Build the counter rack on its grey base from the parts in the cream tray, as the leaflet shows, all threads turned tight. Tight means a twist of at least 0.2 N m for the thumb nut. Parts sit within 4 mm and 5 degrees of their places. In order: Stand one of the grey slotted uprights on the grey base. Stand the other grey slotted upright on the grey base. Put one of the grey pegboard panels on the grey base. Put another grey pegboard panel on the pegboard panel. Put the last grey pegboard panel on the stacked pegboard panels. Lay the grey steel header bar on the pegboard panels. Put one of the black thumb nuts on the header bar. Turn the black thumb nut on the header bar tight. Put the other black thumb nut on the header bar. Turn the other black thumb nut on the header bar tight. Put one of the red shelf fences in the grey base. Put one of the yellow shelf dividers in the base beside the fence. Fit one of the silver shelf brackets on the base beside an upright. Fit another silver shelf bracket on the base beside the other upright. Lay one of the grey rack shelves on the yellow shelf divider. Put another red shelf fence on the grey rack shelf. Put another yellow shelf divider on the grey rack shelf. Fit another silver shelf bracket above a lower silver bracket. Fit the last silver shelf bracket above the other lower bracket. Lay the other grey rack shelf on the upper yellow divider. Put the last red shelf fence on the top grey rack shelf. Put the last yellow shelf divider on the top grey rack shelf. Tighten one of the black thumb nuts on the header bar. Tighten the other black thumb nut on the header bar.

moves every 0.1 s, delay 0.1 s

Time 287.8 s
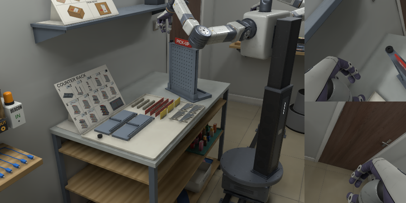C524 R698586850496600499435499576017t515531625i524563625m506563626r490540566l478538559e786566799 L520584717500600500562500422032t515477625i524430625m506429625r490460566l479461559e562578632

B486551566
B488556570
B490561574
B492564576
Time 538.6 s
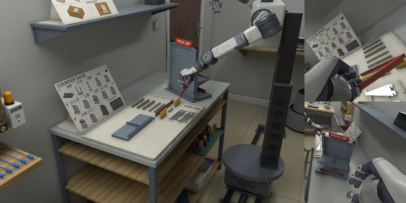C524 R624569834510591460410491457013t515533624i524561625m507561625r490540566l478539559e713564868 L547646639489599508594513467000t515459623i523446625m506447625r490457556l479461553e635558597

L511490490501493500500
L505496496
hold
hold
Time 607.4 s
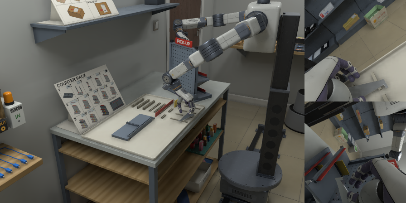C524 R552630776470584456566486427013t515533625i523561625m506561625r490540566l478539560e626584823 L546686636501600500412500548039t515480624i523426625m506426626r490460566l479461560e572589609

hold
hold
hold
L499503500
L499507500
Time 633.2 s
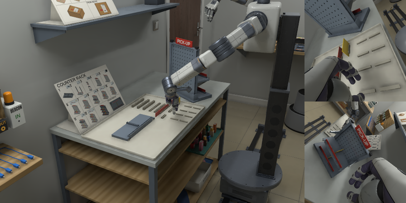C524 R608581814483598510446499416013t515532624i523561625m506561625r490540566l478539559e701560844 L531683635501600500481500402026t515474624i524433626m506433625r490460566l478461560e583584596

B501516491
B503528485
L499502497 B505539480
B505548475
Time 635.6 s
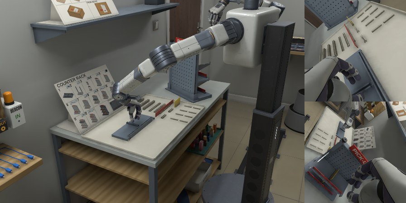C524 R604581756487598515423499437013t515532624i523561625m506561625r490540566l478539559e703560755 L474683610500600500451500413026t515474624i524433626m506433625r490460566l478461560e512584557

hold
hold
hold
L500501500
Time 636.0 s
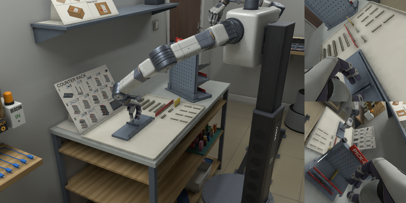C524 R604581756487598515423499437013t515532624i523561625m506561625r490540566l478539559e702560755 L474682610500600500451500413026t515474624i524433626m506433625r490460566l478461560e512584556

hold
R500501500 L502501502
R500501501 L502501503
L502501503
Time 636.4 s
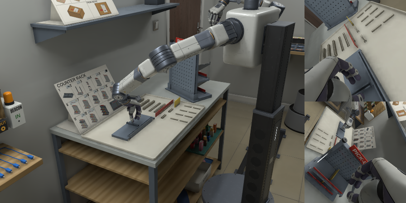C524 R604581756487598515423499437013t515532624i523561625m506561625r490540566l478539559e702560755 L475683610500600500451500413026t515474624i524433626m506433625r490460566l478461560e512584556

L501501501
hold
hold
L500500500
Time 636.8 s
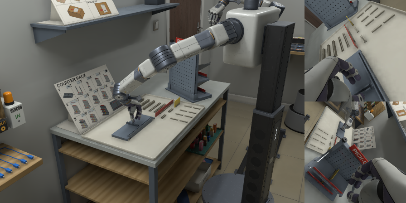C524 R604581756487598515423499437013t515532624i523561625m506561625r490540566l478539559e702560755 L475683611500600500451500413026t515474624i524433626m506433625r490460566l478461560e512584557

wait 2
L500503500
L500507500
L500511500
L500513501
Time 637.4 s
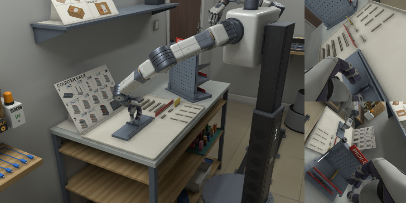C524 R604581756487598515423499437013t515532624i523561625m506561625r490540566l478539559e702560755 L475685611500600500451500413026t515474624i524433626m506433625r490460566l478461560e512585557

L500514501
L500513500
L500509500
L500506500
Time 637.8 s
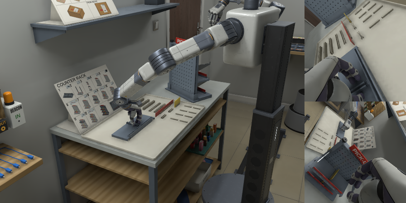C524 R604581756487598515423499437013t515532624i523561625m506561625r490540566l478539559e702560755 L475690611500600500451500413026t515474624i524433626m506433625r490460566l478461560e511588560

hold
L500502500
hold
hold
Lt500494500i500505500m500505500
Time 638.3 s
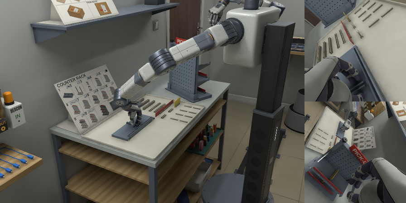C524 R604581756487598515423499437013t515532624i523561625m506561625r490540566l478539559e702560755 L475690611500600500451500413026t515474624i524433626m506433625r490460566l478461560e511589560

hold
Li500506500m500505500
Lt500494500i500506500m500505500
Lt500494500i500506500m500505500
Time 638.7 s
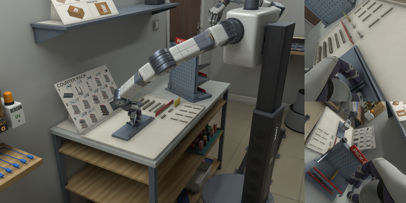C524 R604581756487598515423499437013t515532624i523561625m506561625r490540566l478539559e702560755 L475690611500600500451500413017t515471625i524438626m506438625r490460566l478461560e511589560

Lt500494500i500506500m500505500
Lt500493499i500501499m500500499
Lt500492499
L500503499t500492498i499506499m500504499
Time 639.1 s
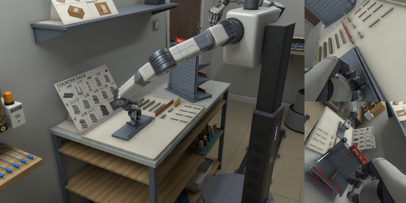C524 R604581756487598515423499437013t515532624i523561625m506561625r490540566l478539559e702560755 L475690611500600500451500413010t515466625i524442626m506441625r490460566l478461560e511589560

Lt502480493i497513496m499511496r500500498l501500498
Lt504470486i496520492m499517492r500500497
Lt505465482i496520491m499517491l501500497
Lr500500497
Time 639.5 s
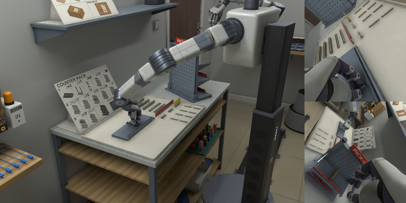C524 R604581756487598515423499437013t515532624i523561625m506561625r490540566l478539559e702560755 L475690611500600500451500413006t515464625i526444626m507443625r490460563l479461558e511589560

Lm497515492r500500497l500500498
Lt502465482r500500497l500500498
hold
Lr500500497l500499498
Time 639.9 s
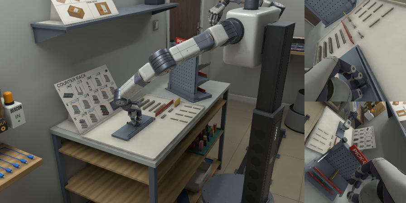C524 R604581756487598515423499437013t515532624i523561625m506561625r490540566l478539559e702560755 L475690611500600500451500413005t517465625i530446625m507444625r490460560l479460555e511589560

hold
L500499499r500499498l500499498
L500496500
L499490500
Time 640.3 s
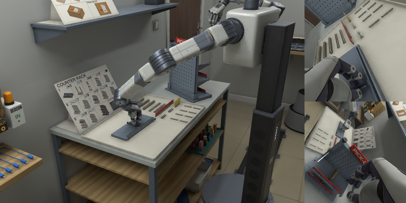C524 R604581756487598515423499437013t515532624i523561625m506561625r490540566l478539559e702560755 L475690611500600500451500413005t515465624i529446625m507444625r491459558l479459553e511589560

L499485501t506464482r499499499l500499498
L500485500
L501488501
Lt508464482i491516492m498517491r500499499
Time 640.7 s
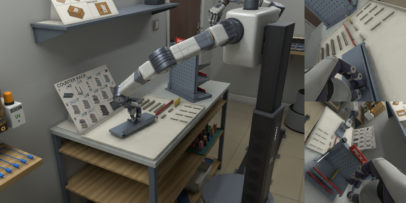C524 R604581756487598515423499437013t515532624i523561625m506561625r490540566l478539559e702560755 L475686611500600500451500413005t514465624i529447625m507442625r490459557l478458551e512586558

hold
L500500500
hold
Lt509464482i491517491r500499500
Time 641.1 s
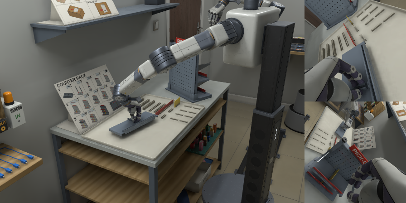C524 R604581756487598515423499437013t515532624i523561625m506561625r490540566l478539559e702560755 L475685611500600500451500413005t514465624i528447625m509443625r490458556l478458551e512586557

Ll501502503
hold
Lt507464482m496515492l501502503
Ll502502502
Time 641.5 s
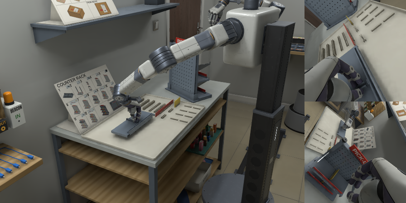C524 R604581756487598515423499437013t515532624i523561625m506561625r490540566l478539559e702560755 L475685611500600500451500413005t517465625i524445625m509445624r490457556l479460553e512586557

Lt504464482m497513493
hold
hold
hold
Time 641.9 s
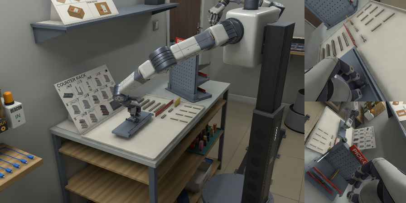C524 R604581756487598515423499437013t515532624i523561625m506561625r490540566l478539559e702560755 L475685611500600500451500413005t516465624i524444625m504445624r490457556l480462554e512586557

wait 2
L500494500500499500500
L500488500500497499500
L501475501500493499500
L502464501499489499500
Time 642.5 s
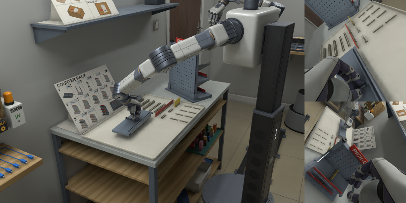C524 R604581756487598515423499437013t515532624i523561625m506561625r490540566l478539559e702560755 L475682611501600500453500412005t516465624i524444625m504445624r490457556l480462554e512584556

L503452502499486499500
L505446503500484499500
L508442504500484498500
L511441505500484498500
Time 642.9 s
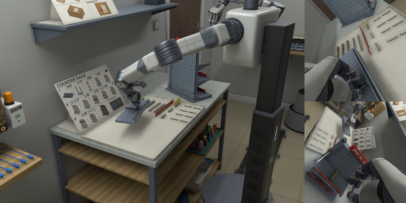C524 R604581756487598515423499437013t515532624i523561625m506561625r490540566l478539559e702560755 L477663612502600500471500404005t516465624i524444625m504445624r490457556l480462554e517575546

L512440506499485498500
L514441506499486499500
L515442507500486499500
L517443507500486499500e521491482
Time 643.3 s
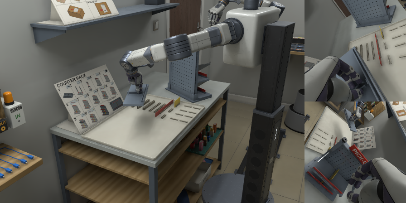C524 R604581756487598515423499437013t515532624i523561625m506561625r490540566l478539559e702560755 L482640615503600499490499400005t516465624i524444625m504445624r490457556l480462554e526567536

L518443508500487499500e518495484
L518443510499487499500
L519443511499488499500
L519445511499488499500
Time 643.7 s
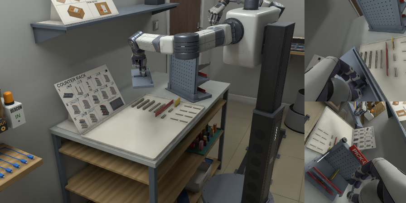C524 R604581756487598515423499437013t515532624i523561625m506561625r490540566l478539559e702560755 L488618618504600499508499400005t516465624i524444625m504445624r490457556l480462554e534564529

L519445514500487499500
L517447516500487500500
L513453517500488500500
L507461517500489501500
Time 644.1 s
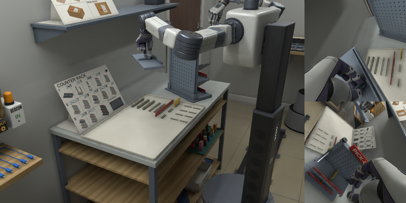C524 R604581756487598515423499437013t515532624i523561625m506561625r490540566l478539559e702560755 L496596623504600500525499403005t516465624i524444625m504445624r490457556l480462554e535564528

L502474515500491501500
L499485511500494501500
L499494506
hold
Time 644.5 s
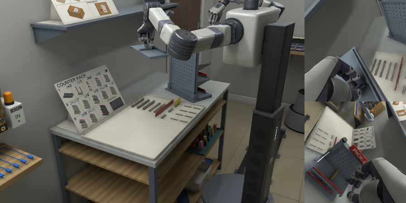C524 R604581756487598515423499437013t515532624i523561625m506561625r490540566l478539559e702560755 L496587629503600500536499407005t516465624i524444625m504445624r490457556l480462554e530564532

L500500500
hold
hold
B501498500
B502494501
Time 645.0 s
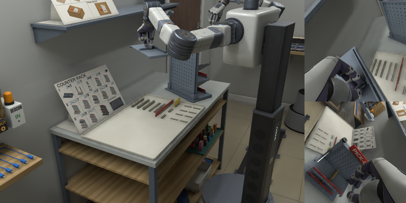C524 R604581756487598515423499437013t515532624i523561625m506561625r490540566l478539559e702560755 L496587629503600500536499407005t516465624i524444625m504445624r490457556l480462554e529564533

B502487502
B503480503
L503498502500500500500 B506472504
B507465505
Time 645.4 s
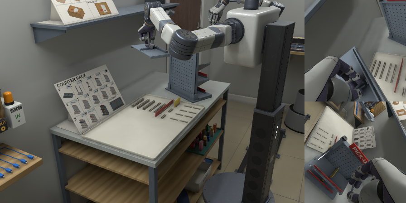C524 R605581759487598515423499436013t515532624i523561625m506561625r490540566l478539559e704560760 L498587632503600500536499407005t516465624i524444625m504445624r490457556l480462554e532564537

B508460506
B509454506
B509449507
B510444508
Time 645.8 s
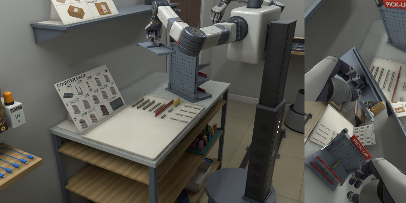C524 R613581777486598514424499435013t515532624i523561625m506561625r490540566l478539559e713560781 L508587647503600500538499407005t516465624i524444625m504445624r490457556l480462554e546564554

B511440509
B511435509
B511432510
B511431510
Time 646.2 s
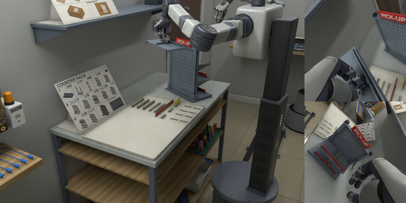C524 R621581796486598514426499433013t515532624i523561625m506561625r490540566l478539559e720560800 L520587664503600501540499408005t516465624i524444625m504445624r490457556l480462554e558564570

B510428510
B510428510
B510427510
B509428510
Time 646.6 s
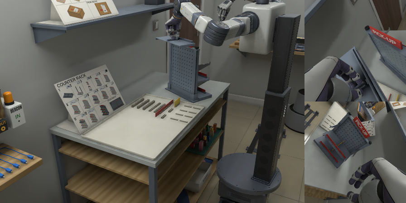C524 R633581822486598514428499431013t515532624i523561625m506561625r490540566l478539559e731560829 L536587687503600501543499410005t516465624i524444625m504445624r490457556l480462554e576564594

B508429510
B507431510
B507433510
B506436509
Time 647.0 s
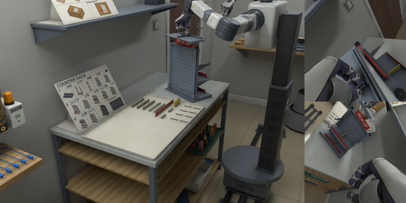C524 R645581848485598513430499429013t515532624i523561625m506561625r490540566l478539559e743560857 L551587710503600500545499411005t516465624i524444625m504445624r490457556l480462554e595564617

B505440508
B505444508
L499500499 B504449507
B503456506
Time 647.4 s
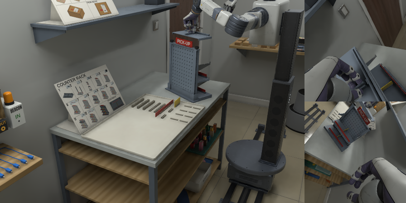C524 R654581869485598513432499427013t515532624i523561625m506561625r490540566l478539559e752560881 L565587729503600501548499412005t516465624i524444625m504445624r490457556l480462554e610564638

B502463505
B501468505
B502475504
B502481503
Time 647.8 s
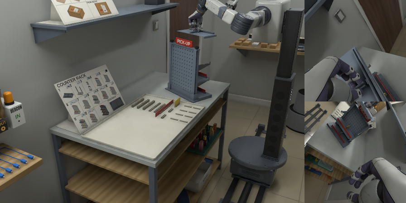C524 R661581884485598512433499426013t515532624i523561625m506561625r490540566l478539559e759560899 L574587742503600501549499413005t516465624i524444625m504445624r490457556l480462554e622564653

B500489501
hold
hold
hold
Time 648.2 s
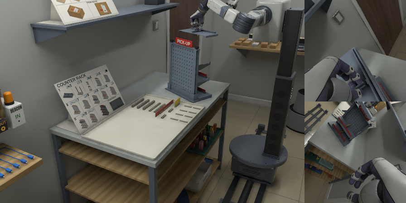C524 R663582888484598512433499426013t515532624i523561625m506561625r490540566l478539559e760560902 L576587746503600500549499413005t516465624i524444625m504445624r490457556l480462554e624564655

hold
hold
hold
hold
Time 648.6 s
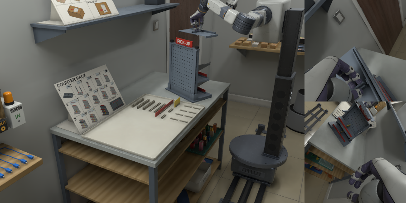C524 R662581887485598512433499426013t515532624i523561625m506561625r490540566l478539559e760560901 L576587745503600501549499413005t516465624i524444625m504445624r490457556l480462554e623564655

hold
hold
hold
hold
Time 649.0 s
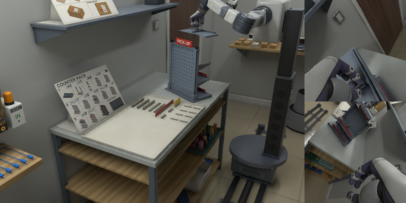C524 R663581887485598512433499426013t515532624i523561625m506561625r490540566l478539559e760560902 L576587745503600501550499413005t516465624i524444625m504445624r490457556l480462554e624564655

hold
R501504500e500504500 L501503500e500504500
R500511500e500511500 L500511500e500511500
R500519500e500519500 L500519500e500519500
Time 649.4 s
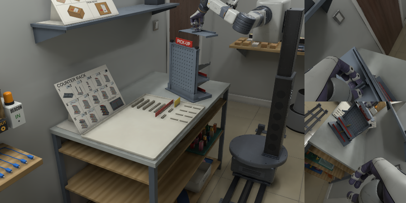C524 R663582887485598512433499426013t515532624i523561625m506561625r490540566l478539559e760561902 L576587745503600501549499413005t516465624i524444625m504445624r490457556l480462554e624564655

R500525500e501524500 L500525500e501523500
R500529500e501525500 L500528500e502524499
R500527500e501524500 L500526500e501523499
R500523500e500522500 L500522500e500521500
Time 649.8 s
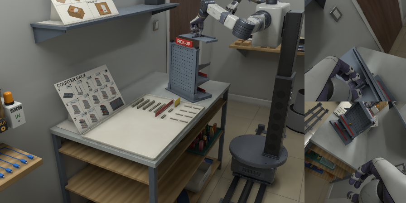C524 R663591887485598512433499426013t515532624i523561625m506561625r490540566l478539559e761569901 L576597745503600501549499413005t516465624i524444625m504445624r490457556l480462554e624572655

R500520500e500521500 L500520500e500521500
R500520500e500520500 L500519500e500521500
R500520501e500521500 L500520500e500521500
R500520500e500521500 L500519500e500521500
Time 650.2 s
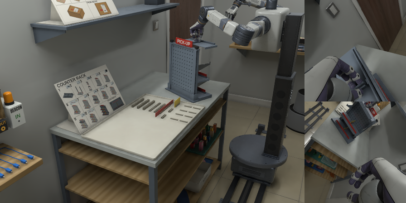C524 R663600887485598512433499426013t515532624i523561625m506561625r490540566l478539559e761578901 L576606745503600501549499413005t516465624i524444625m504445624r490457556l480462554e624581655

R501521500e500521500 L500520500e499521500
R500521500e500521500 L500520500e500521500
R500521500e500521500 L500520500e500521500
R500517500e499520500 L500517500e499521501
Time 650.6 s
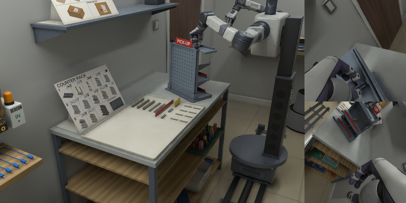C524 R663608887485598512433499426013t515532624i523561625m506561625r490540566l478539559e761586901 L576614745503600501549499413005t516465624i524444625m504445624r490457556l480462554e624589655

R500510500e499515500 L500510500e498518501
hold
hold
hold
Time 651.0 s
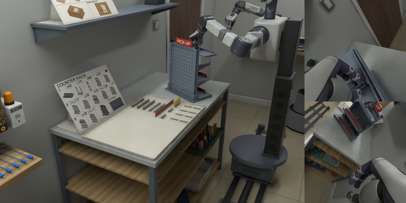C524 R662613887484598512433499426013t515532624i523561625m506561625r490540566l478539559e760592902 L576619745503600501549499413005t516465624i524444625m504445624r490457556l480462554e623596655

hold
hold
L498503501
L494506502500499500500
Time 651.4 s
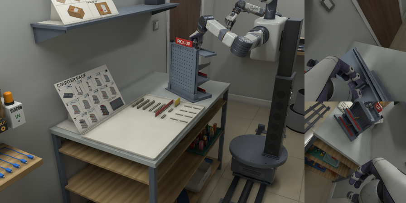C524 R663613887484598512433499426013t515532624i523561625m506561625r490540566l478539559e760592902 L576618745503600501549499413005t516465624i524444625m504445624r490457556l480462554e623596655

L489511502500498501500
L485515502
L484516501500499501500
L485515499500499501500
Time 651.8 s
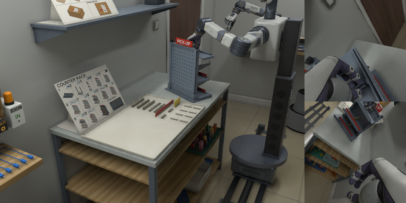C524 R663613887485598512433499426013t515532624i523561625m506561625r490540566l478539559e760592902 L571624746502600501551500414005t516465624i524444625m504445624r490457556l480462554e622596656

L490511497
L494507497
R501500500
hold
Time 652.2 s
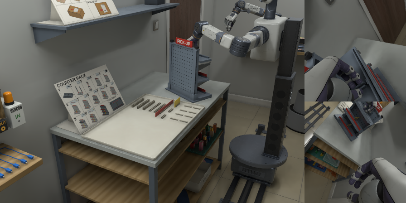C524 R663613887485598512433499426013t515532624i523561625m506561625r490540566l478539559e760592902 L568627745501600501552500414005t516465624i524444625m504445624r490457556l480462554e622596656

hold
hold
L500500500
L498501499
L497502498
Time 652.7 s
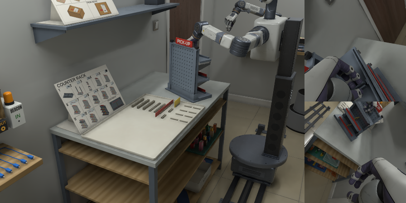C524 R663613887485598512433499426013t515532624i523561625m506561625r490540566l478539559e760592902 L567628745501600501552500414005t516465624i524444625m504445624r490457556l480462554e622596656

L497503498
L498504498
L499505499
L499504500
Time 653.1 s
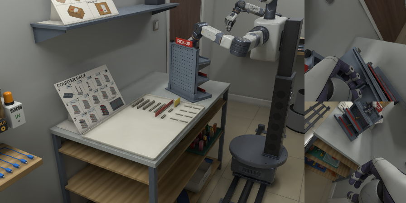C524 R663613887485598512433499426013t515532624i523561625m506561625r490540566l478539559e760592902 L566629744501600501552500414005t516465624i524444625m504445624r490457556l480462554e622596656

L500504500
L500504500
L501505500
L501505500500500501500
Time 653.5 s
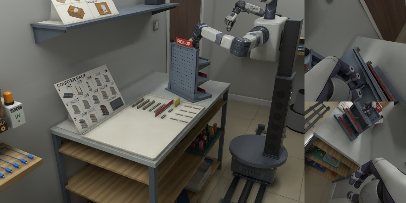C524 R663613887485598512433499426013t515532624i523561625m506561625r490540566l478539559e760592902 L566631744501600501552500414005t516465624i524444625m504445624r490457556l480462554e622596656

L501506500499500501500
L500504500
L500502501
hold
